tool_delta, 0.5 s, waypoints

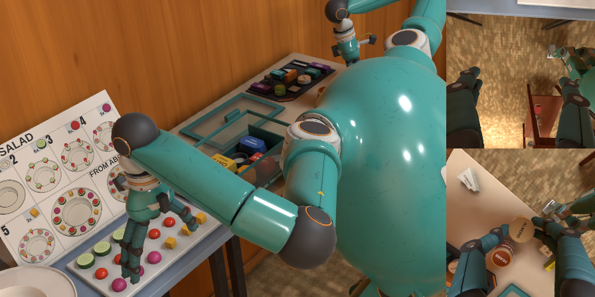R 304 858 1601, 24 97 0, 1 0 -100, 34, tips 0 -26 145, 12 25 147, -12 26 147. L -190 706 777, 1 100 0, 67 0 74, 126, tips 0 75 145, 12 -74 147, -12 -74 147. Base. Camera 960, -6 55 83, 99 12 0

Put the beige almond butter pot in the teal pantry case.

R395603411516500436485t500513496i500489497m500490498 L500500500 B500500500
